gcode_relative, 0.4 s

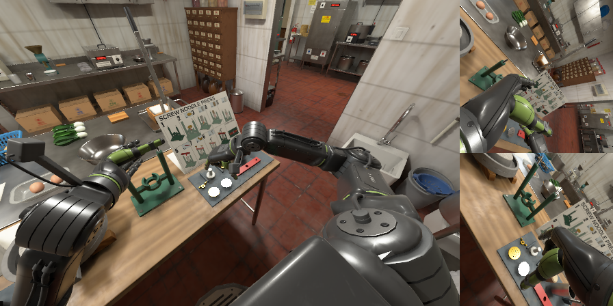R 434 -216 157, 6 -6 -100, 80 60 1, 72, tips 15 -12 123, 15 105 124, 6 43 75, -10 40 66, -22 39 60. L 465 -29 353, 48 -88 -6, -79 -45 42, 96, tips 15 12 123, 21 -106 124, 4 -106 125, -13 -107 122, -28 -104 102. Base. Camera 93 -45 606, 62 -39 -68, -53 -85 0

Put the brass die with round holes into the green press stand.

T1 G91 G1 X-4.5 Y20.9 Z-9.9 A-3.3 B-1.4 C9.8 S71.7
